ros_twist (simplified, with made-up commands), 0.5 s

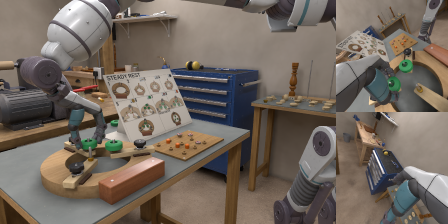R 599 53 573, 0 0 -100, 100 0 0, 119, tips 21 -14 152, 30 130 154, 6 130 155. L -89 876 85, 0 1 -100, -77 64 0, 46, tips 22 -24 153, 34 -90 155, 9 -90 154. Base. Camera -887 663 373, 97 -5 -24, -5 -100 0

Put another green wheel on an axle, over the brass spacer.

right_twist: {linear: {x: 0.000, y: 0.000, z: 0.000}, angular: {x: 0.00, y: 0.00, z: 0.00}}
right_gripper: {position: 0.119}
right_thumb: {thumb_x: 0.000, thumb_y: 0.000, thumb_z: 0.000}
right_index: {index_x: 0.000, index_y: 0.000, index_z: 0.000}
right_middle: {middle_x: 0.000, middle_y: 0.000, middle_z: 0.000}
left_twist: {linear: {x: 0.000, y: 0.000, z: 0.000}, angular: {x: 0.00, y: 0.00, z: 0.00}}
left_gripper: {position: 0.048}
left_thumb: {thumb_x: -0.003, thumb_y: 0.037, thumb_z: 0.006}
left_index: {index_x: 0.002, index_y: -0.021, index_z: 0.003}
left_middle: {middle_x: 0.000, middle_y: -0.019, middle_z: 0.004}
cmd_vel: {linear: {x: 0.000, y: 0.000}, angular: {z: 0.000}}
